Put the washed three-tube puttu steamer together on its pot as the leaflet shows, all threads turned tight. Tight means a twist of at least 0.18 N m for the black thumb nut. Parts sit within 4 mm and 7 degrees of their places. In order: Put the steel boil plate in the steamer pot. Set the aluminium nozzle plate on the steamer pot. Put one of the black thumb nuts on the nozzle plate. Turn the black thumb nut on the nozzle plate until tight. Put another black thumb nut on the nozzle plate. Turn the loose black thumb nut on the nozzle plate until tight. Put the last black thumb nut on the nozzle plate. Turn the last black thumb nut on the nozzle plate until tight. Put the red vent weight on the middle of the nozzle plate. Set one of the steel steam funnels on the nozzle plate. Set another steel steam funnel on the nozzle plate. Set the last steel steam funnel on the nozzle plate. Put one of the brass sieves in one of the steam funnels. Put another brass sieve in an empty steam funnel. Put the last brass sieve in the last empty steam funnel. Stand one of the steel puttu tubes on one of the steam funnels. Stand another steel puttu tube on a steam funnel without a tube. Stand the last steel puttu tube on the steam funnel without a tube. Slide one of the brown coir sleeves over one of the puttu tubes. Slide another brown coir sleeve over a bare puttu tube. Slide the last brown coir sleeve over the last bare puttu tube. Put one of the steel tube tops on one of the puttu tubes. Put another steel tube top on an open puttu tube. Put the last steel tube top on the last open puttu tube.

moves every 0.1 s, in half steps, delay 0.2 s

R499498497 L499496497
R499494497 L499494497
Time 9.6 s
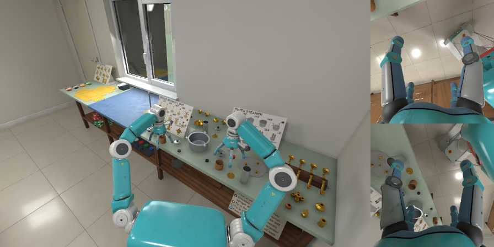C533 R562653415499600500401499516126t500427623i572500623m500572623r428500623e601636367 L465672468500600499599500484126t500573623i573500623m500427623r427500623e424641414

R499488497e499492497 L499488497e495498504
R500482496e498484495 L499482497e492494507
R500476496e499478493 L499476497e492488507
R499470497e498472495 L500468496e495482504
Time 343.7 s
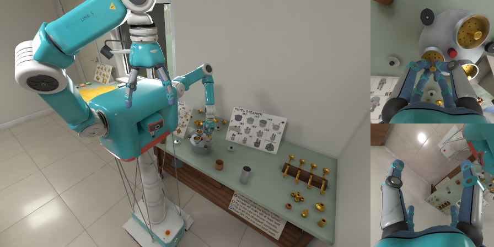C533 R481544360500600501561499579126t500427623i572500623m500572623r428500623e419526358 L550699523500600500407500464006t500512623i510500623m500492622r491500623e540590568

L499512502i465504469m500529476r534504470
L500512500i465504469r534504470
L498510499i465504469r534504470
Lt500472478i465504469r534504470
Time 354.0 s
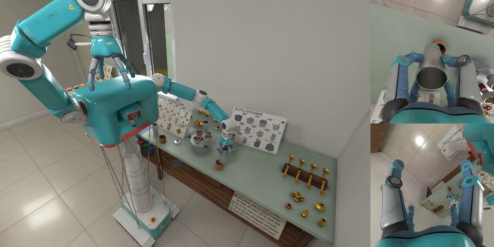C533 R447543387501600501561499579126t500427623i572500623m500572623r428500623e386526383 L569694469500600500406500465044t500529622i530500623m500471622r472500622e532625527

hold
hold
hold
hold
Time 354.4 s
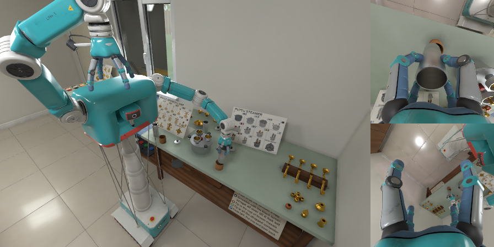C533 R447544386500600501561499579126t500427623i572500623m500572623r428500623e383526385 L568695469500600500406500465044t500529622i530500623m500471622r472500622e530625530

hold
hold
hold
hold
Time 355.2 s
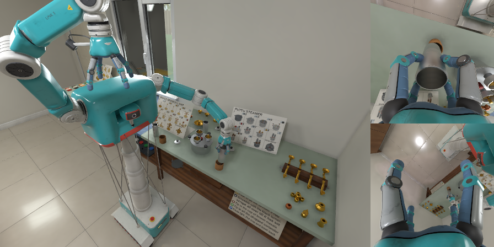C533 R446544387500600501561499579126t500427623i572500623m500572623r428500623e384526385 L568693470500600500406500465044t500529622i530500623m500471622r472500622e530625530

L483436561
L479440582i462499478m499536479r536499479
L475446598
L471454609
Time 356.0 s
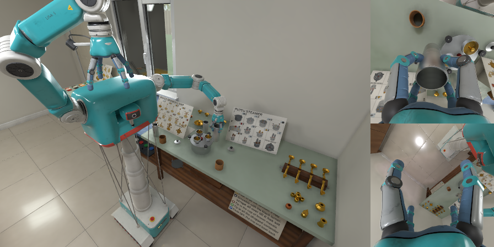C533 R446544387500600501561499579126t500427623i572500623m500572623r428500623e384526385 L559671504500600500406500465044t500529622i530500623m500471622r472500622e527609565

L477496590i462499478m499536479r536499479
L482506567500500500500i462499478m499536479r536499479
L490512540i462499478m499536479r536499479
L495514518i462499478m499536479r536499479
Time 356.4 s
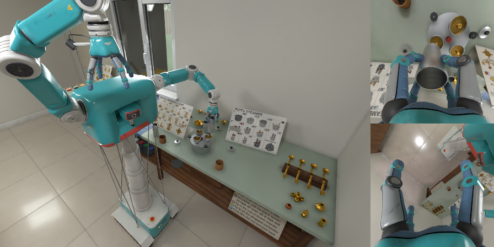C533 R446543387500600501561499579126t500427623i572500623m500572623r428500623e384526385 L553670525500600500406500465044t500529622i530500623m500471622r472500622e517596583

L498510508i462499478m499536479r536498479
Li462498478m499536479r536498479
Li462498478m499536480r536498479
Li462498478m499536480r536498479
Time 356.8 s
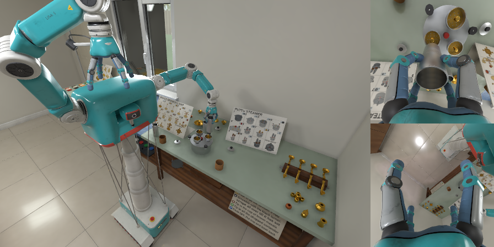C533 R446544387500600501561499579126t500427623i572500623m500572623r428500623e384526385 L553673529500600500406500465044t500529622i530500623m500471622r472500622e515594586

Li462498478m499536480r536498479
Lt500473486i462498478m499536479r536498479
L497498496i462498478m499536479r536498479
L491502484i462498477m499536479r536498479
L484506471i462498477m499536479r536498479
L484510471i462498478m499536479r536498479
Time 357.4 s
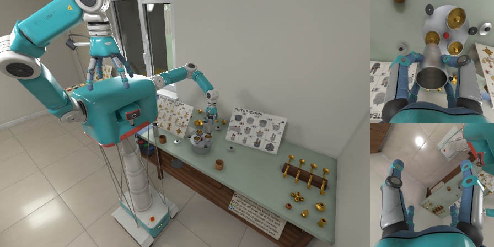C533 R446544387500600501561499579126t500427623i572500623m500572623r428500623e384526385 L552673529500600500406500465044t500529622i530500623m500471622r472500622e515594586

L489512478i462498478m499536479r536498479
L493516487i462498478m499536479r536498479
L496518495i462498478m499536479r536498479
L496518500i462498478m499536479r536498479
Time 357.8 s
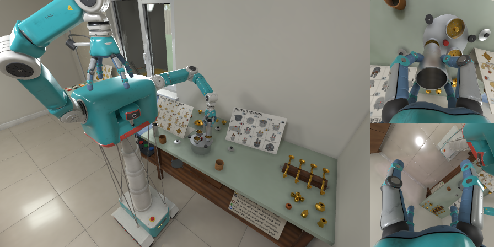C533 R446544387500600501561499579126t500427623i572500623m500572623r428500623e384526385 L550676523500600500406500465044t500529622i530500623m500471622r472500622e517598584

L497518501i462498478m499536479r536498479
L500518500i462498478m499536479r536498479
L500516500i462498478m499536479r536498479
L499508502i462498478m499536479r536498479
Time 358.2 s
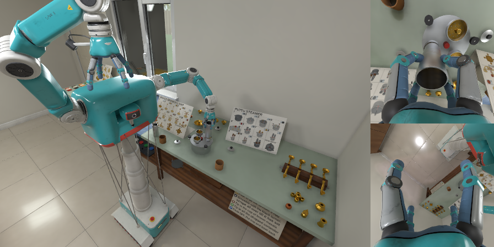C533 R446544387500600501561499579126t500427623i572500623m500572623r428500623e384526385 L549681523500600500406500465044t500529622i530500623m500471622r472500622e517601583

Li462498478m499536479r536498479
Li462498478m499536479r536498479
Li462498478m499536479r536498479
Li462498478m499536479r536498479
L499502502i462498478m499536479r536498479
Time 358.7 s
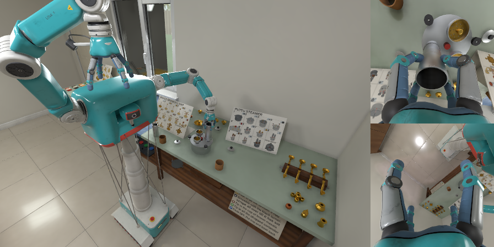C533 R446544387500600501561499579126t500427623i572500623m500572623r428500623e384526385 L549683523500600500406500465044t500529622i530500623m500471622r472500622e518603583

L499508502i462498478m499536479r536498479
L498510499i462498478m499536479r536498479
L498508499i462498478m499536479r536498479
Li462498478m499536479r536498479
Li462498478m499536479r536497479
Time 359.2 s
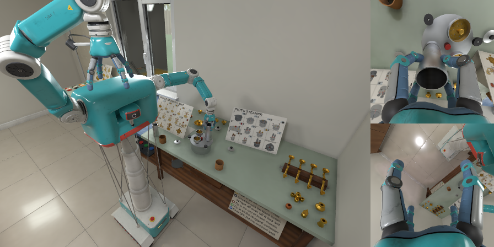C533 R446544387500600501561499579126t500427623i572500623m500572623r428500623e384526385 L549685523500600500406500465044t500529622i530500623m500471622r472500622e518604582

Li462497478m499536479r536497479
Li462497478m498536480r536497480
L499500502t500479490i469498485m499529486r528498486
Lt500492498i489499497m500511497r511499497
Lt500501500i501500500m500499500r499500500
Lt500502500i502500500m500498500r498500500
Lt500503500i503500500m500497500r497500500
Lt500504500i503500500m500497500r497500500
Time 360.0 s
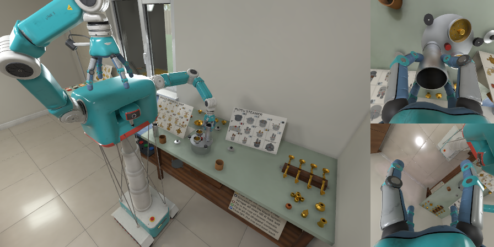C533 R446544387500600501561499579126t500427623i572500623m500572623r428500623e384526385 L549685523500600500406500465047t500530623i532500623m500470622r471500623e518604582

Lt500512500i511500500m500487500r486500500
Li511500500
hold
Lm500496500
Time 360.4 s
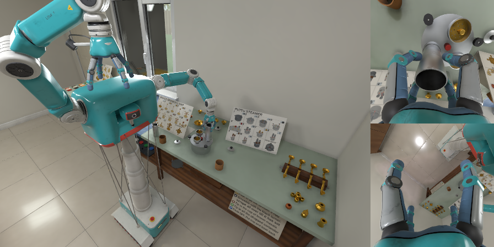C533 R446544387500600501561499579126t500427623i572500623m500572623r428500623e384526385 L549686523500600500406500465058t500536623i536500623m500465623r466500623e518605582

hold
hold
hold
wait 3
L498494499
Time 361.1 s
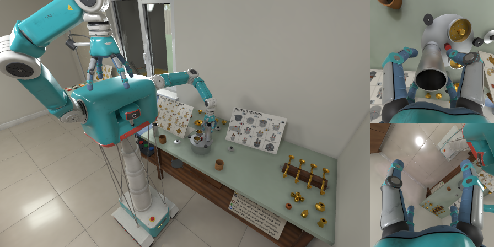C533 R446544387500600501561499579126t500427623i572500623m500572623r428500623e384526385 L549685523500600500406500465074t500544623i545500623m500456623r456500623e518605582

L498482499
L499466502
L499444502
L500428504
L499432515500496500500
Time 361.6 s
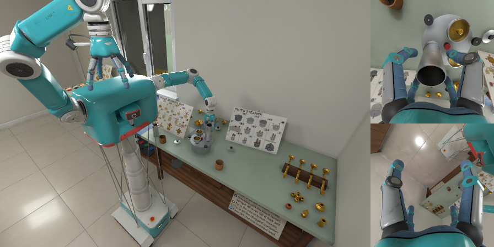C533 R446544387500600501561499579126t500427623i572500623m500572623r428500623e384526385 L549682523500600500406500465074t500544623i545500623m500456623r456500623e518602583

L501444528500492500500
L501464548500488500500
L502482564500484500500
L502500585500474500500
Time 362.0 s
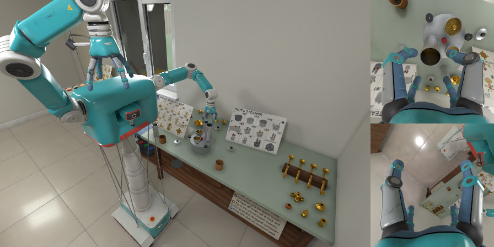C533 R446544387500600501561499579126t500427623i572500623m500572623r428500623e384526385 L550668526500600500407500462074t500544623i545500623m500456623r456500623e515593586

L504514602500464500500
L504528611500458500500
L503538613500452500500
L503546608500454500500
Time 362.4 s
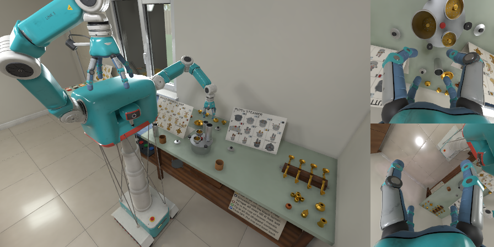C533 R446544387500600501561499579126t500427623i572500623m500572623r428500623e384526385 L550668544500600500417500445074t500544623i545500623m500456623r456500623e507581591

L503552599500460500500
L503562588500468500500
L501572573500474500500
L499572552500484500500
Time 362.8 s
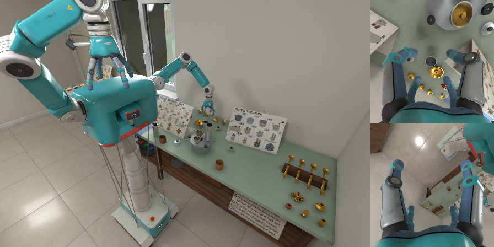C533 R446544387500600501561499579126t500427623i572500623m500572623r428500623e384526385 L551678567500600500440500420074t500544623i545500623m500456623r456500623e503577593

L499562531
L499544515
L500526504501500498500
L499512502
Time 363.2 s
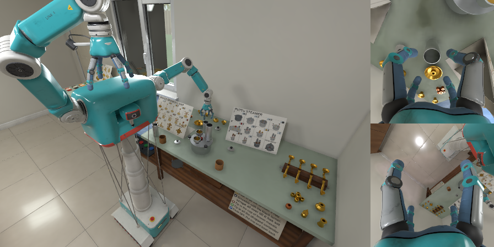C533 R446544387500600501561499579126t500427623i572500623m500572623r428500623e384526385 L551694579500600499451499413074t500544623i545500623m500456623r456500623e505587594

hold
hold
L500498500
hold
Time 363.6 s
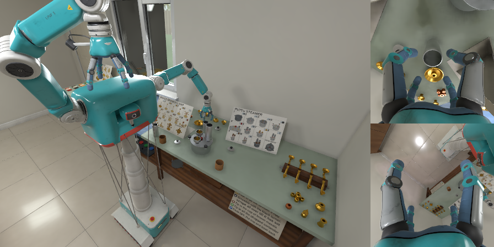C533 R446543387500600501561499579126t500427623i572500623m500572623r428500623e384526385 L551698580500600500451500413074t500544623i545500623m500456623r456500623e506590594

hold
L498508504t500498500i497500500m500502500r503500500
L497520505t500494500i492500500m500508500r508500500
L495532504t500498500i497500500m500502500r502500500
L496540503t500493500i490500499m500510499r510500499
L498548504t500502500i502500500m500498500r498500500
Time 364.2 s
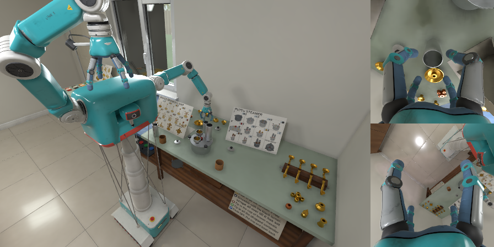C533 R446544387500600501561499579126t500427623i572500623m500572623r428500623e384526385 L551700580500600500451500413070t500542623i542500623m500458623r458500623e506592594

L499554502
L497548501m500495501
L499536502
L499520502502500501500i501500500
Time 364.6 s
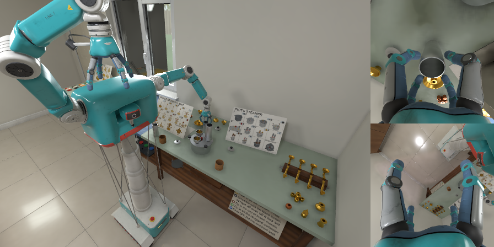C533 R446544387500600501561499579126t500427623i572500623m500572623r428500623e384526385 L551711581500600500451500413066t500540623i539500623m500461623r461500623e507601594

hold
L498498499500500500500
hold
hold
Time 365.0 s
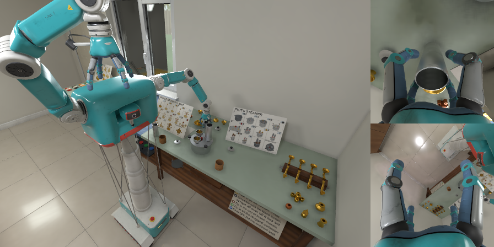C533 R446544387500600501561499579126t500427623i572500623m500572623r428500623e384526385 L551717581500600500451500413070t500542623i542500623m500458623r459500623e508606593

hold
L500496500t500495500i495500500m500505500r505500500
L501494498
L501494498i495500500m500505500r505500500
Lt500496500i495500500m500505500r505500500
Lt500496500i495500500m500505500r505500500
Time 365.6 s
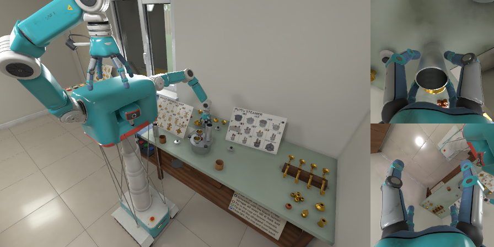C533 R446544387500600501561499579126t500427623i572500623m500572623r428500623e384526385 L551716580500600500451500413063t500538623i538500623m500462623r462500623e508606593

Lt500496500i495500500m500506500r505500500
Lt500496500i495500500m500506500r505500500
Lt500496500i495500500m500506500r505500500
Lt500496500i499500500m500506500r505500500
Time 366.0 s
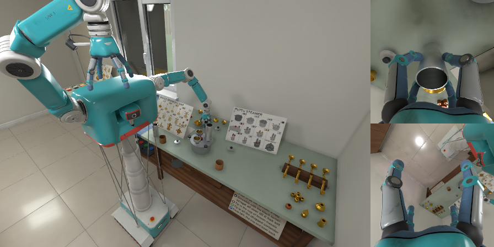C533 R446544387500600501561499579126t500427623i572500623m500572623r428500623e384526385 L551716580500600500451500413053t500534623i533500623m500467623r467500623e508606593

L499494502t500501500i499500500m500501500r501500500
L499480502t500490497i483500495m500516494r515500495
L500462500t500479492i469500486m500530485r529500486
L500434500500498500500t500471486i461500477m500538476r538500477
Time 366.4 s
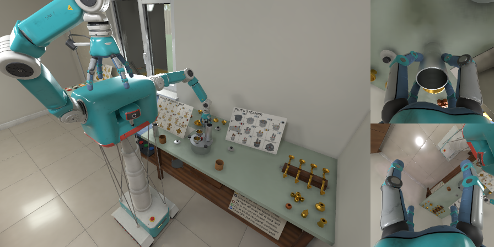C533 R446544387500600501561499579126t500427623i572500623m500572623r428500623e384526385 L551716580500600500451500413049t500532623i532500623m500470624r470500623e508606593

L498410499500496500500m500537477r537500478
L495396493500494500500t500473487
L489396483500492500500
L481406467498490499500
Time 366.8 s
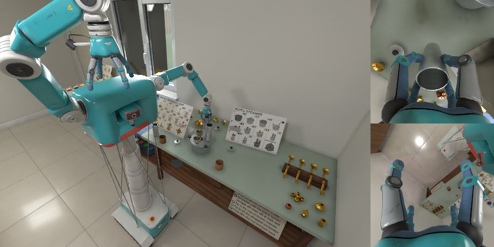C533 R446544387500600501561499579126t500427623i572500623m500572623r428500623e384526385 L551700580500600500453500412044t500530622i530500623m500472622r472500622e506594594

L472418451497490501500
L458430430499488502500
L449436413500488500500
L445442407500490500500
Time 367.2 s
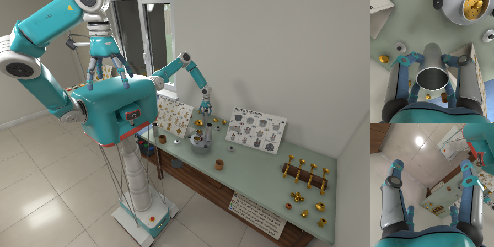C533 R446544387500600501561499579126t500427623i572500623m500572623r428500623e384526385 L546681572500600500460500409044t500530622i529500623m500472622r472500622e502576593

L445452409499492502500
L454474425497494501500
L466494445
L479510468
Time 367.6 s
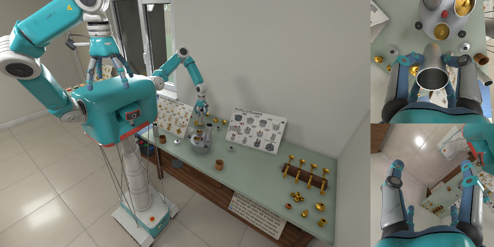C533 R446544387500600501561499579126t500427623i572500623m500572623r428500623e384526385 L534670552500600500466500406044t500530622i529500623m500472622r472500622e499566591

L490516485
L497512496
hold
hold
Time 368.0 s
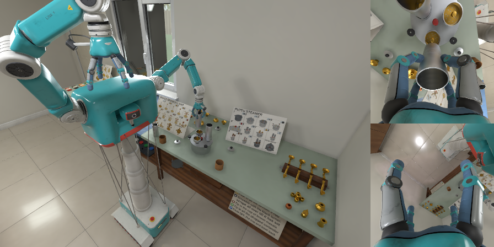C533 R446544387500600501561499579126t500427623i572500623m500572623r428500623e384526385 L530672546500600500467500406044t500530622i529500623m500472622r472500622e501570591

hold
L506502485
L513506471
L512512473
L508516481
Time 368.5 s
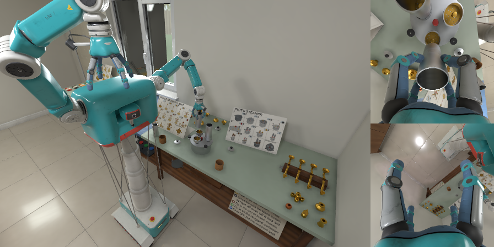C533 R446543387500600501561499579126t500427623i572500623m500572623r428500623e384526385 L531673544500600500467500406044t500530622i529500623m500472622r472500622e502573592

L503518490
L502518496
L500520500
L500520500
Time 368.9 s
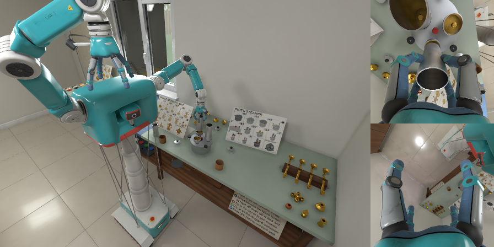C533 R446544387500600501561499579126t500427623i572500623m500572623r428500623e384526385 L533677540500600500466500406044t500530622i529500623m500472622r472500622e506581592

L499518502
L497516501
hold
hold
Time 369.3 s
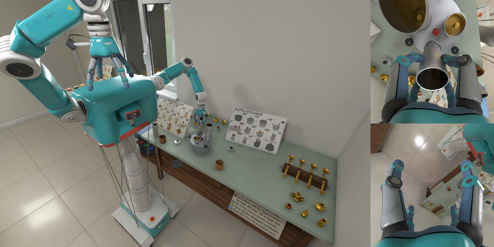C533 R446544387500600501561499579126t500427623i572500623m500572623r428500623e384526385 L534682540500600500466500406044t500530622i529500623m500472622r472500622e507586593

hold
L500502500
L500508500t500473487i463501478m500536479r536501479
L499510502e504508497
